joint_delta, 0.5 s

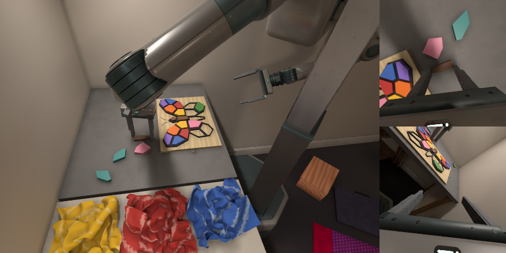R joints -46 23 -25 116 118 -1 13, 233 -85 57, 74 54 -41, 65 -39 66, 128. L joints 30 65 -72 100 58 -59 -16, 417 454 6, 0 -1 -100, 83 56 0, 73. Torso joints 927. Base. Camera -126 853 691, 42 -59 -69, -78 -62 5

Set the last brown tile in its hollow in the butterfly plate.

R500500500500500499500500 L510519507548498472524494 B500500500
